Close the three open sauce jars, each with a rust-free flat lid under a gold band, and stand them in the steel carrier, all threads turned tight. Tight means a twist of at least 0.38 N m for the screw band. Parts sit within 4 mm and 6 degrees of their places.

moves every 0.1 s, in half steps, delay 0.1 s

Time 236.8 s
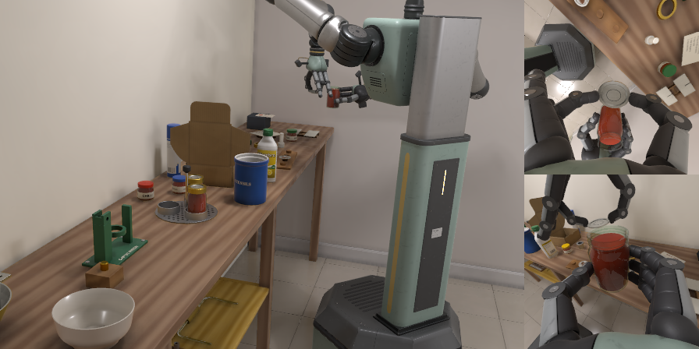C517 R577587822404521481480500598047t500466645i523530646m500531647r477531646e722568826 L557572813500600500464500593039t500533629i523406636m500476631r477406636e514478756

Rt500532489 L552408522500520500500e559440504
L553422520500518500500e554458510
L555452521500514500500
L559482522500510500500
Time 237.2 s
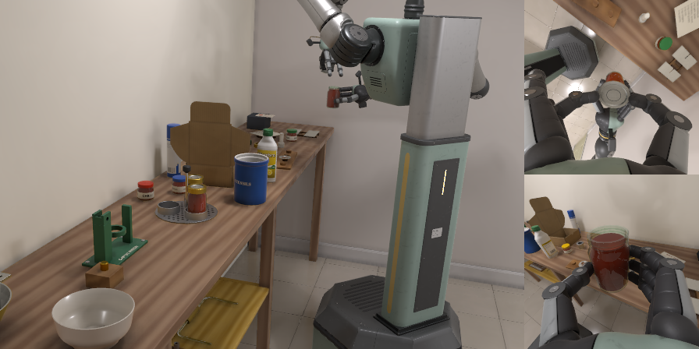C517 R577587822404521481480500598047t500466645i523530646m500531647r477531646e722568826 L567557818500600500476500597039t500533629i523406636m500476631r477406636e523469757

L556508523
L552522519
L538522513501500498500
L524514509
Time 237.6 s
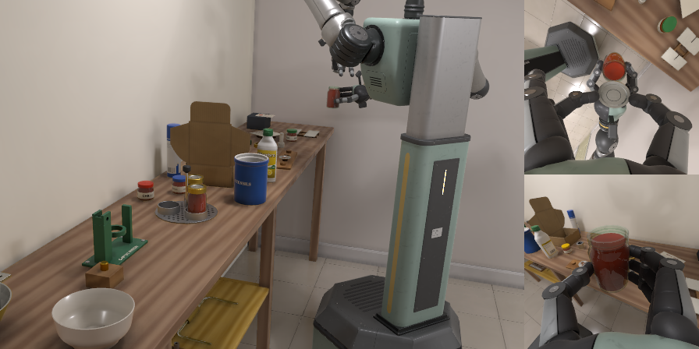C517 R577587823404521481480500598047t500466645i523530646m500531647r477531646e722568826 L579559823500600499479501598039t500533629i523406636m500476631r477406636e533469765

L510506500
L503502497
hold
hold
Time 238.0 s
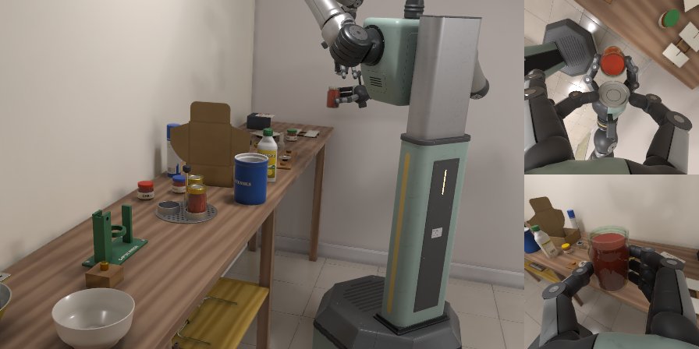C517 R577587822404521481480500598047t500466645i523530646m500531647r477531646e722568826 L582560824500600500479500598039t500533629i523406636m500476631r477406636e534471767

hold
hold
hold
L497498495
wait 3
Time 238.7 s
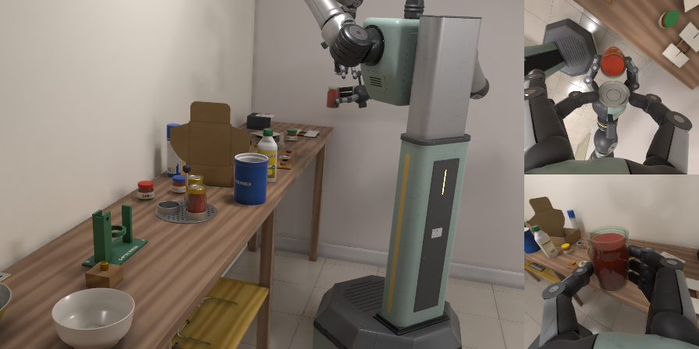C517 R577587822404521481480500598047t500466645i523530646m500531647r477531646e722568826 L581560824500600500479500598039t500533629i523406636m500476631r477406636e534471767

L494506495498500499500
L488514493496500499500
L482524490491500498500
L475534490490500497500
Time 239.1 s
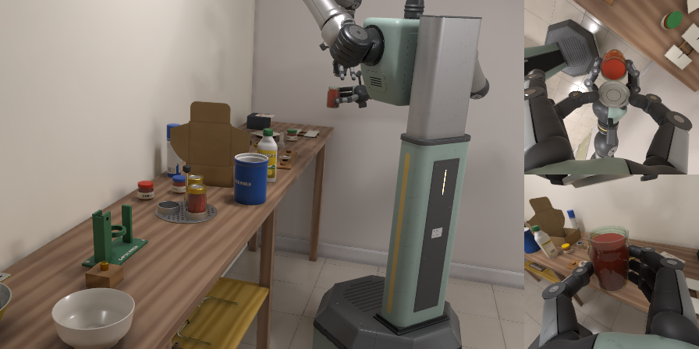C517 R577587822404521481480500598047t500466645i523530646m500531647r477531646e722568826 L580563823501600497479503598039t500533629i523406636m500476631r477406636e533472768

L476538491490500497500
L482532490491500498500
L491526492
L498518496t500498500m500503499r500498498
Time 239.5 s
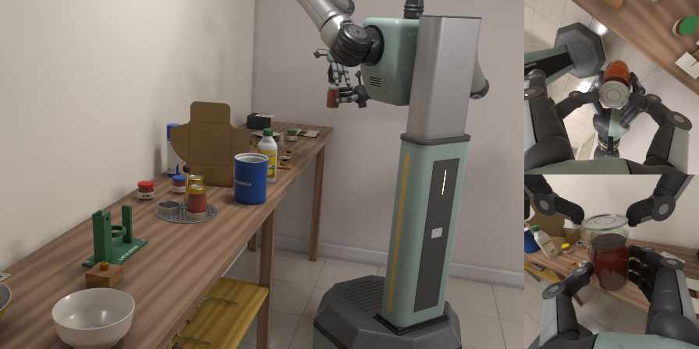C517 R577587823404521481480500598047t500466645i523530646m500531647r477531646e722568826 L575571821503599490479511597039t500533629i523406636m500476631r477406636e531476770

L498510496t500499500m500501500r500499499
L498506496t500501501m500499500r500499500
Lt500501502
Lt500502503
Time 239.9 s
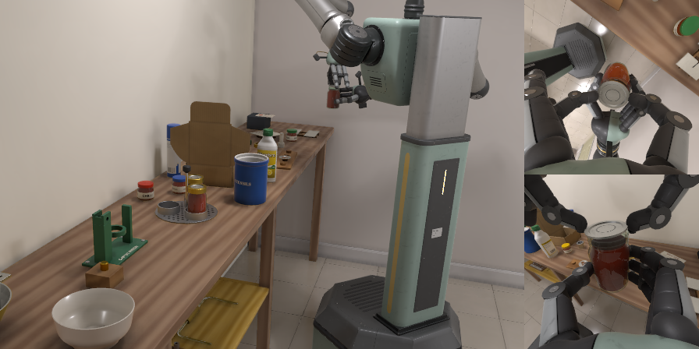C517 R577587822404521481480500598047t500466645i523530646m500531647r477531646e722568826 L575573822503599490479510597040t500532629i523406636m500474631r477407637e530478771

Lt500503504m500499500r500499500
Lt500506507m500497499r500499500
Lt500512512i500497498m500491503r500497498
Lt500514514i500494496m500487510r500495496
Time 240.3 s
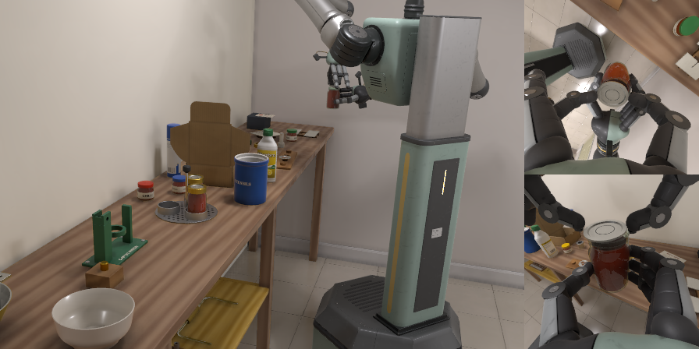C517 R577587823404521481480501598047t500466645i523530646m500531647r477531646e722568826 L575572822503600490479510597043t500533631i523406636m500472631r477406636e530478771

Lt500514512i500494495m500489511r500494495
Li500496496m500493507r500495495
Lt500512505i500496496m500498503
Lt500511503i500498498r500496497
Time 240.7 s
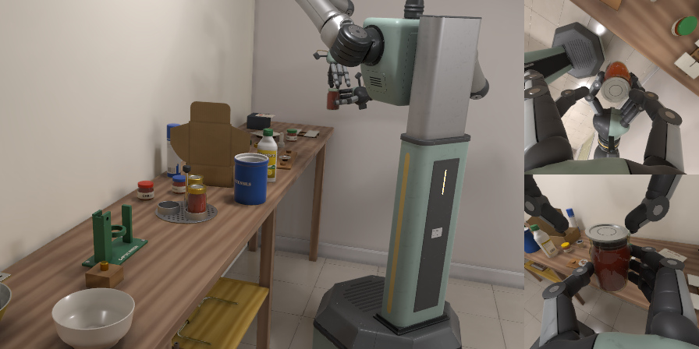C517 R577587823404520480480502598047t500467645i523531647m500531647r477531646e721568826 L575572822502600491479509597062t500539643i523402633m500459642r477401633e530477770

Li500495496r500498498
Lt500502499i500498498r500496496
Li500497497r500498498
Lt500503499i500496496
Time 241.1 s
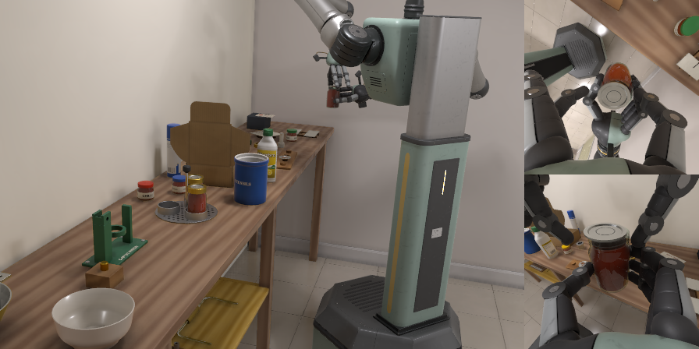C517 R577587823404521481480500598047t500467645i523531647m500531647r477531646e721568826 L575573821503599490479510597065t500542644i523402633m500459642r477399630e530478771

Lt500504499
L500494500503500500500t500505500
L499488502504500501500
L497482503509500502500t500503501i500498498e503484490
L498478506512500502500t500500501
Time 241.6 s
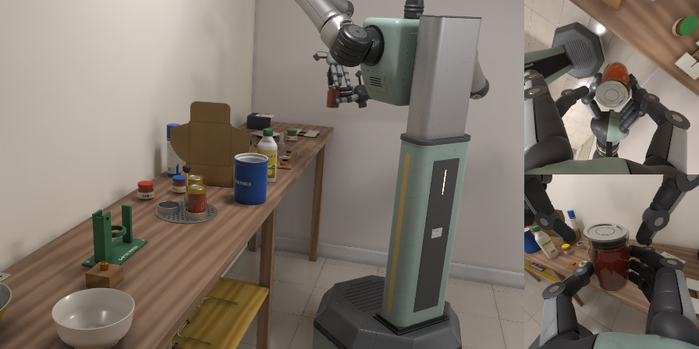C517 R577587822404521481480500598047t500467645i523531647m500531647r477531646e722568826 L575572822502600491479509597069t500546643i523402633m500459642r477398629e530477770

L499480507510500503500t500499500
L498488509509500502500t500497499i500494495
L497496510t500497497
L496500507i500494494
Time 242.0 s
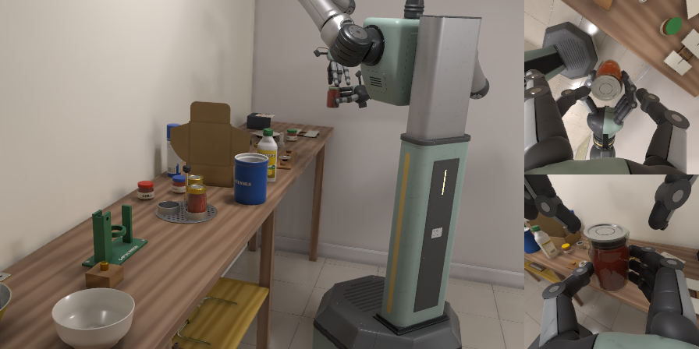C517 R577587822404521481480500598047t500467645i523531647m500531647r477531646e722568826 L575569824500600499479501598068t500545643i523403634m500459642r477398629e530474768

L499504502i500498498
L498504499t500499499i500498498
L498502499
L500500500
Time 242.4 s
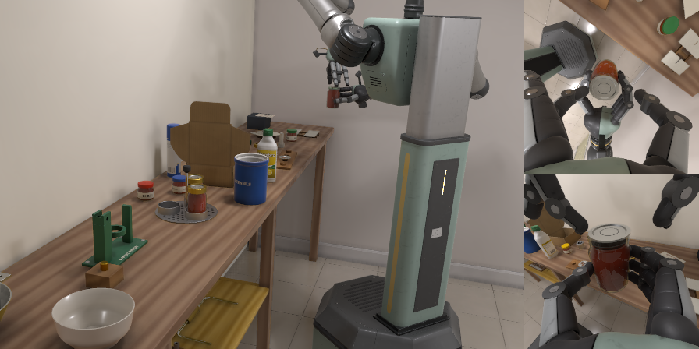C517 R577587823404521481480500598047t500467645i523531647m500531647r477531646e722568826 L574569826501600499479501598066t500543641i523400631m500459642r477398629e530475769

L500500500
hold
L498498499
hold
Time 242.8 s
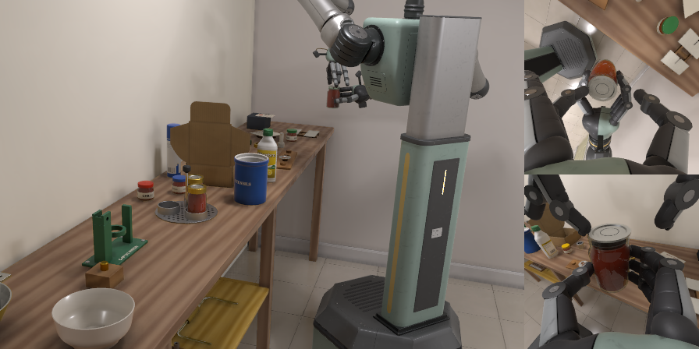C517 R577587823404521481480500598047t500467645i523531647m500531647r477531646e722568826 L574570827501600499479501598065t500542641i523399630m500459642r477398629e530475769

L498496496
L499494494
L501492493
L501490493
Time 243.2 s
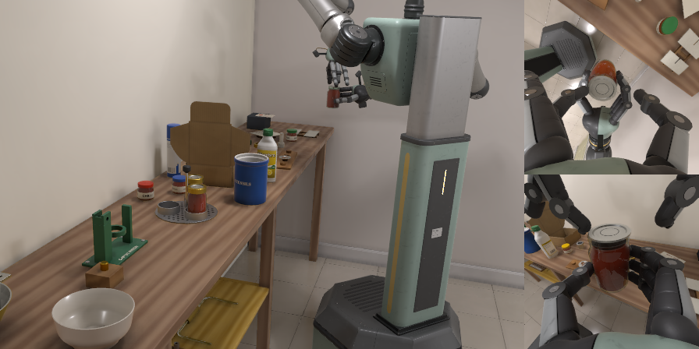C517 R577587822404521481480500598047t500467645i523531647m500531647r477531646e722568826 L574569827501600499479501598065t500542641i523399630m500459643r477398629e530475769

L501490493
L499492494
hold
hold
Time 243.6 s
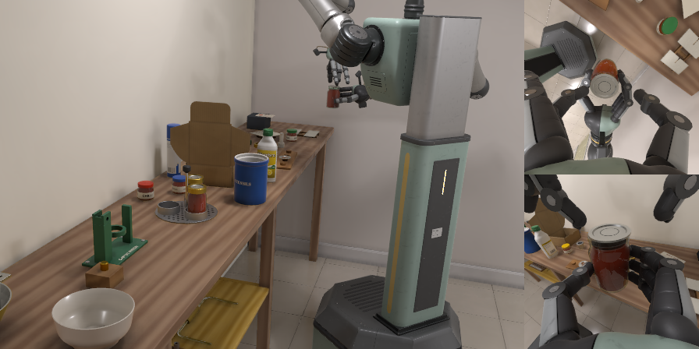C517 R577587822404521481480500598047t500467645i523531647m500531647r477531646e722568826 L574567826501600499479501598065t500542641i523399630m500459643r477398629e530474768

hold
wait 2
L501490496
L501480496
L500470497
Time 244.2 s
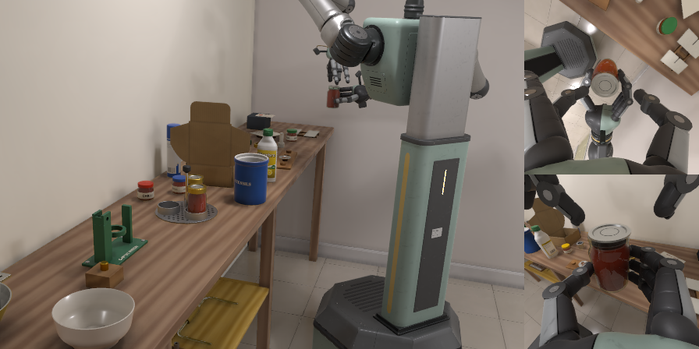C517 R577587823404521481480500598047t500467645i523531647m500531647r477531646e722568826 L575566826501600499479501598065t500542641i523399630m500459643r477398629e530474768

L500466497
L500468497
L497476497
L498488496
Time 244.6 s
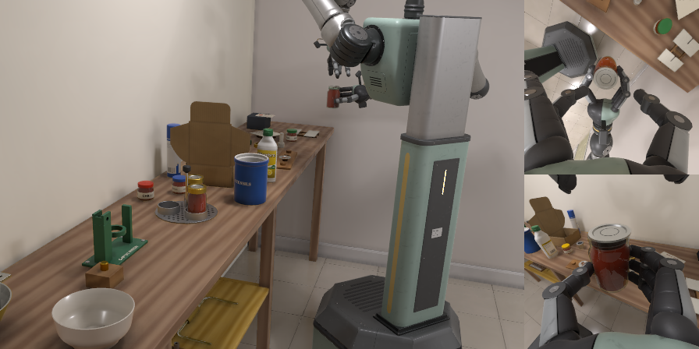C517 R577587822404521481480500598047t500467645i523531647m500531647r477531646e722568826 L575560826501600500479501598065t500542641i523398630m500459643r477398629e531471766

hold
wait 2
Lt500505503i500502502m500495502r500504503
Lt500516506i500511509m500485505r500513510
Lt500525506i500517512m500475505r500522515
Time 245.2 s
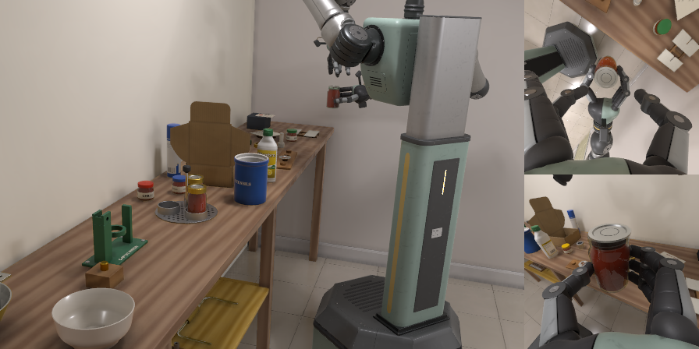C517 R577587822404521481480500598047t500467645i523531647m500531647r477531646e722568826 L574559826501600499479501598071t500545642i523400631m500456644r477400631e532470765

Lt500525502i500521512m500475502r500524513
Lt500517500i500515508m500486500r500517509
Li500511505m500492499
Lt500507498m500496499
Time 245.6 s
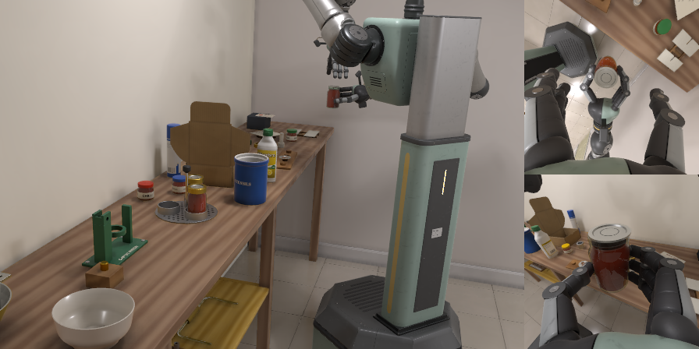C517 R577587822404521481480500598047t500467645i523531647m500531647r477531646e722568826 L574559826501600499479501598124t500571646i523421645m500429647r477424646e532470765

Lt500504498
L497498497t500501499i500504500m500501500r500503500
L484496497t500496500i500506500m500505500r500506500
L467496499t500492500i500509500m500509500r500508500
